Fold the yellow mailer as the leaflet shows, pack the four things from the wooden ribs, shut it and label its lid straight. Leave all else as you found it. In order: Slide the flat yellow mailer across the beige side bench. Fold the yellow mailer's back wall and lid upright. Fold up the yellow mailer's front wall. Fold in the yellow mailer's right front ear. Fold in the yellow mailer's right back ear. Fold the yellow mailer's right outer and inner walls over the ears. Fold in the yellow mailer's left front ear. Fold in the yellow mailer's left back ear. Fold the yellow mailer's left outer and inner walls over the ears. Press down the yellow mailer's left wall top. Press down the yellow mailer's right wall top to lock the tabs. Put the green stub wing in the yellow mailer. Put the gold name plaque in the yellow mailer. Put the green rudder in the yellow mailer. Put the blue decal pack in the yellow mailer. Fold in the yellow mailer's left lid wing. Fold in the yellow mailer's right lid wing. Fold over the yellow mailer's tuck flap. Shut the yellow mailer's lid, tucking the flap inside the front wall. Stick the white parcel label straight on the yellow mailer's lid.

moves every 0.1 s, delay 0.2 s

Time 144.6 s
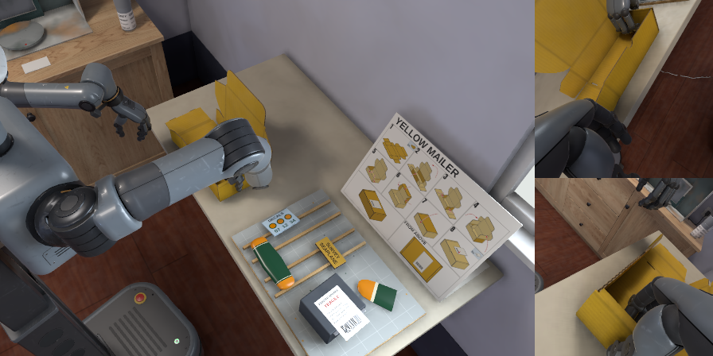C554 R472783452509599490431513571003t518528625i524548615m506547612r488542606e481663389 L390767489470595496405470487036t516479623i526427625m506427624r485427621e294713477

hold
hold
hold
L503500501
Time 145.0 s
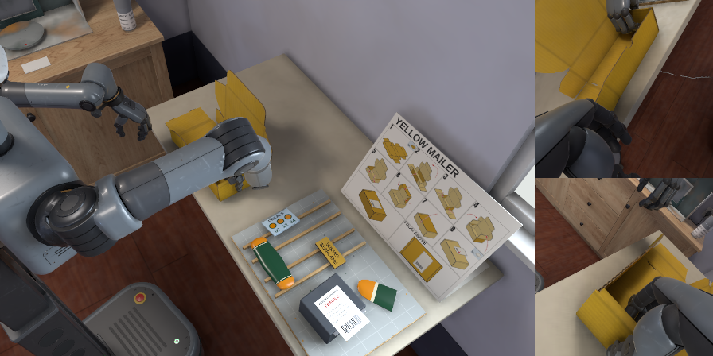C554 R472783452510599490431514571003t518528625i524548615m506547612r488542606e481663389 L390767489470595496405470488036t516479623i526427625m506427624r485427621e294713477

hold
hold
hold
Lt512520500i501486500m500489500r499487501
Lt512521502i501487501m500485503r499486501
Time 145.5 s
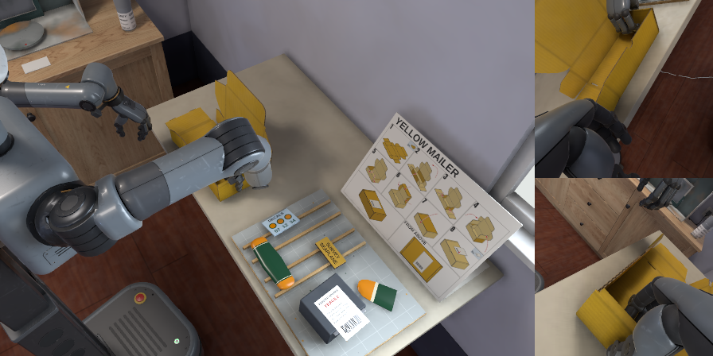C554 R472783452510599490431514571003t518528625i524548615m506547612r488542606e481663389 L391767489470595496405470488036t516479623i526427625m506427624r485427621e294713478

Lt512525499i501488500m500485502r499486501
Lt514523495i501494500m500485500r499486499
Lt514523492i500495501m500485500r499487499
Lt514519491i500497500m500485499r499489499
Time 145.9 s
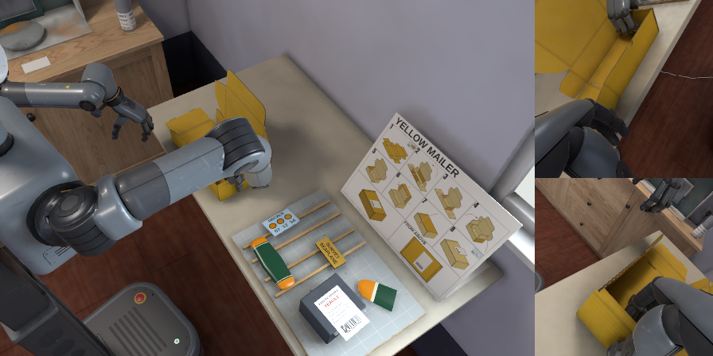C554 R472783452510599490431514571003t518528625i524548615m506547612r488542606e481663389 L391767489470595496405470488073t529503624i527413625m506412627r484412622e294713478

Lt514516489i500496500m500488498r499493500
Lt514511489i501495499m500493498r500495500
Lt515507491i500496500m500497499r500496500
Lt515504492i500497500r500496500
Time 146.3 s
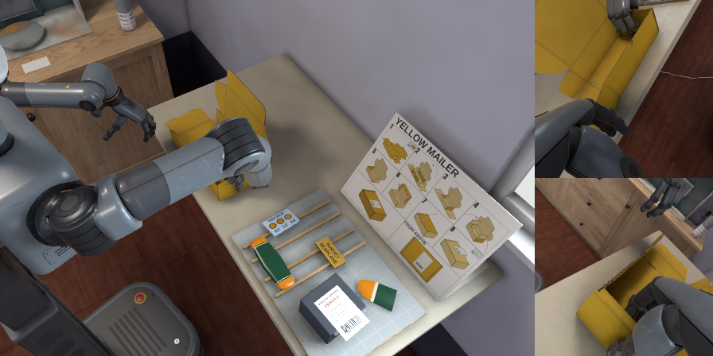C554 R472783452510599490431514571003t518528625i524548615m506547612r488542606e481663389 L391767489470595496405470488096t545525615i528409626m506396626r483399621e294713478

Lt515502492i500498500r500496500
Lt514501491i500497500
L504503503500501501500t514501490i500497500
L517512513499501503500t513499490i500497499
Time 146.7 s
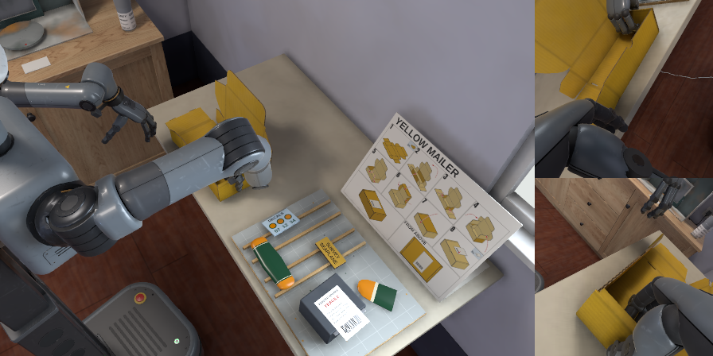C554 R472783452510599490431514571003t518528625i524548615m506547612r488542606e481663389 L391767489470595496405470488096t567528605i528404625m506393624r482393621e294713478

L532522524499501505500t513497491i500495499
L538524527499500504500t513497491
L536520523500498502500t513496491
L533511518500498500500t512496490i500497499
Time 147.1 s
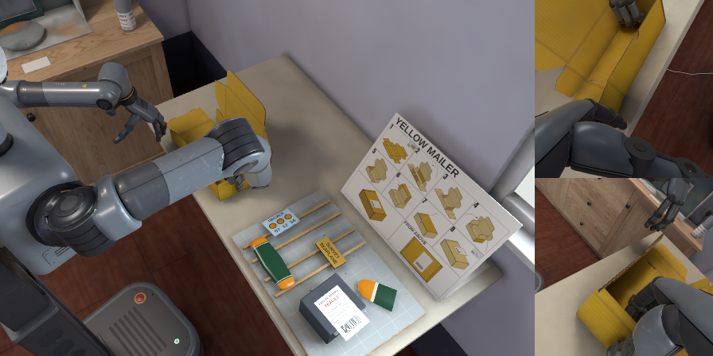C554 R472783452510599490431514571003t518528625i524548615m506547612r488542606e481663389 L399773495465594496407465489096t583527592i529398625m506393624r482393621e303717482

L533504515500498500500t511496489
L535501509t511496488m500499500
L536501501t510495489m500498500
L533502490500500501500t510495488m500497500
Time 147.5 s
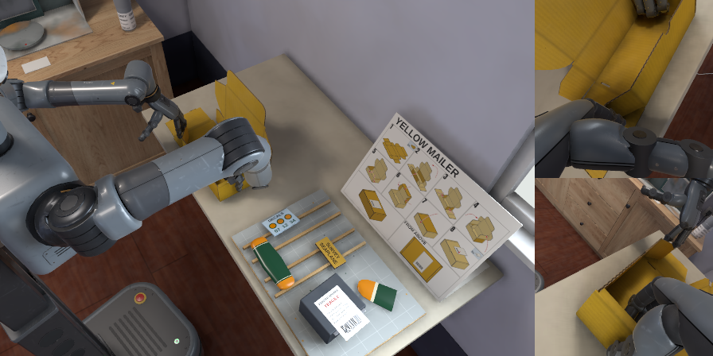C554 R472783452510599490431514571003t518528625i524548615m506547612r488542606e481663389 L413777502464593494408464486096t599522580i529394624m506394625r482393621e319722486

L529502482500500502500t509495487m500499500
L522504475500500503500t508496486i500499500m500501500
L514506470500500503500t507498485i500498500
L505507467499500503500t506497485i500498499
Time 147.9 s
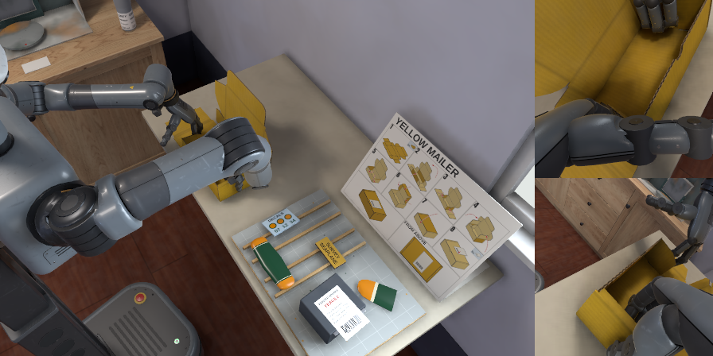C554 R472783452510599490431514571003t518528625i524548615m506547612r488542606e481663389 L426778496462592494409462486096t612512567i529394624m506391625r482393621e332725487

L499506470t505497484
L498504482t504499483i500501501
L500502494500501501500t504497484i499506502
Lt503494485
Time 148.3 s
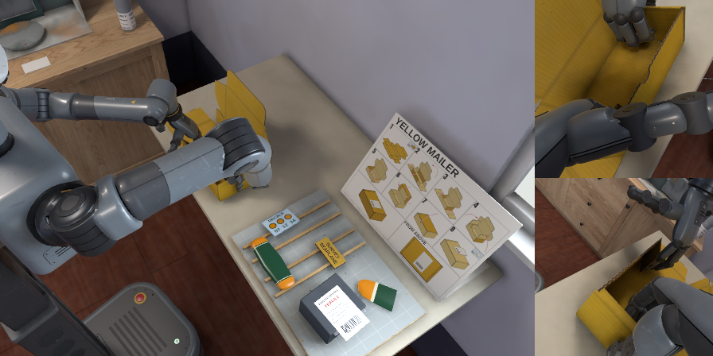C554 R472783452510599490431514571003t518528625i524548615m506547612r488542606e481663389 L426779483459591494410459486096t620506549i529392623m506393625r482393621e335729484

Lt502496489i499506502
Li500499500
Li501493498
Li501491497
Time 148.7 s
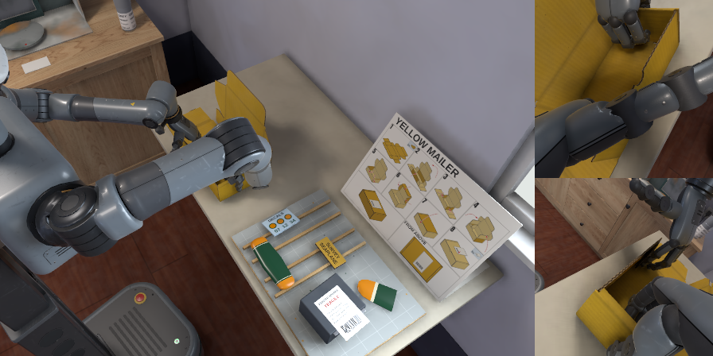C554 R472783452510599490431514571003t518528625i524548615m506547612r488542606e481663389 L427779482459591494410458487087t624500533i528399625m506393625r482393621e335729484

Li501491497
Li501492497
L502502504i500496498
L504502519500499499500i500501500
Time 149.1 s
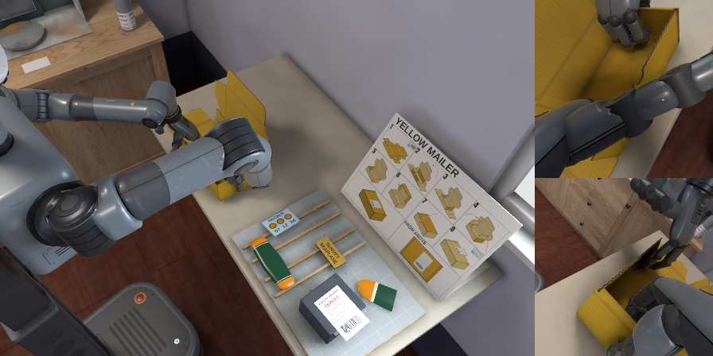C554 R472783452510599490431514571003t518528625i524548615m506547612r488542606e481663389 L426779482459591494410458487091t624499532i529390622m506393625r482393621e335729484

L504502535500497497500i499507503
L495502543501495495500i499506503
L486502545502494494500i499506502
L487500548501497494500i500502501
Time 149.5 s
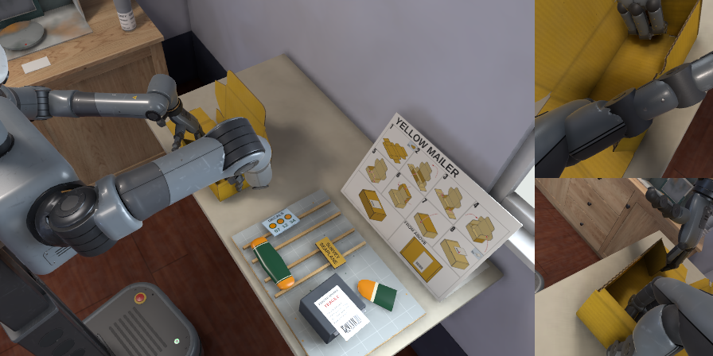C554 R472783452510599490431514571003t518528625i524548615m506547612r488542606e481663389 L427780492462592493409461484090t624499532i529392622m506393625r482393621e335728485

L495497552501501496500i500499500
L504497552501505497500
L512499547501509497500
L518501542501514497500
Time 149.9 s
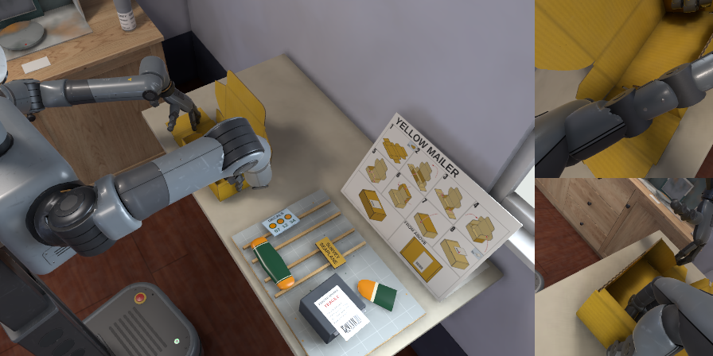C554 R472783452510599490431514571003t518528625i524548615m506547612r488542606e481663389 L423779513469595494407468481088t624499532i529395624m506393625r482393621e329724487

L522502538500517497500
L526503533500518497500
L528502529501518498500
L530501522501518499500
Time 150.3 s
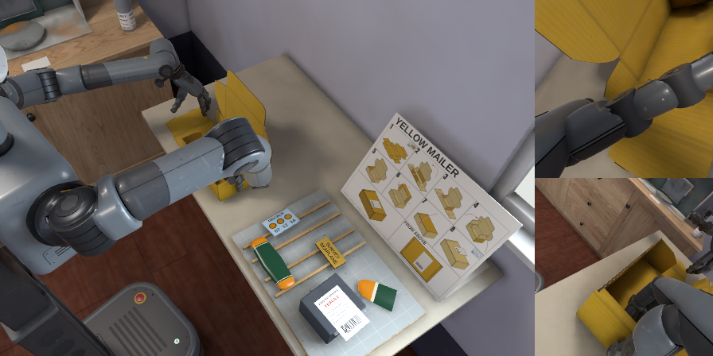C554 R472783452510599490431514571003t518528625i524548615m506547612r488542606e481663389 L430779531473596500404473502089t624499532i529394624m506393625r482393621e341719492

L530500512501516500500
L525499492501509500500
L515498476
L496501471500497500500
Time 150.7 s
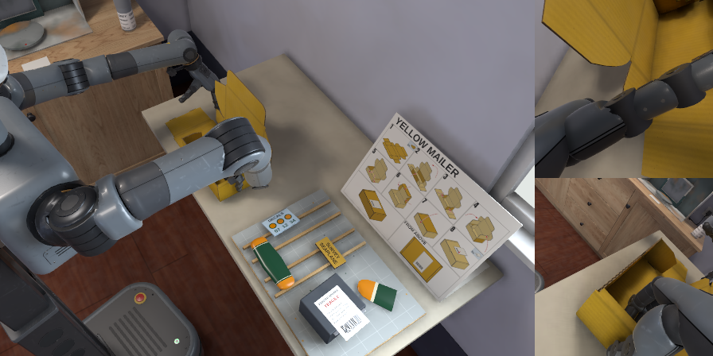C554 R472783452510599490431514571003t518528625i524548615m506547612r488542606e481662389 L443779538475597507407474526089t624499532i529394624m506393625r482393621e362712493

L481502473500493500500
L478502472500489501500
L482501471499486501500
L489502471499484502500i500502501
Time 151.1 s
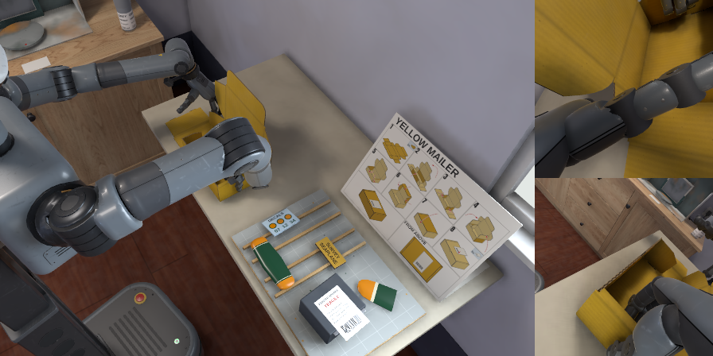C554 R472783452510599490431514571003t518528625i524548615m506547612r488542606e481663389 L439778525475597506405474520089t624499532i529394623m506393625r482393621e352717492

L494503471499482502500i500504501
L500503471499482502500i499505502
L504503473499482502500i500503501
L509504474500482501500i501495498
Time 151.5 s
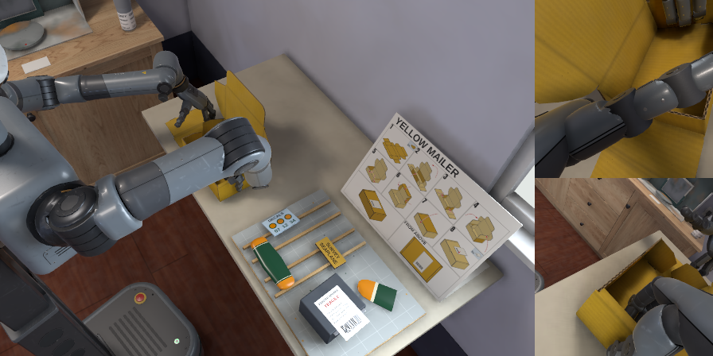C554 R472783452510599490431514571003t518528625i524548615m506547612r488542606e481663389 L434778512473596499404473495087t624499532i529398625m506393625r482393621e339723489

L512505475500482499500i501489496e502512490
L517507476500483498500i501486494e507512489
L522507480501485498500i501492497
L530508485501489498500
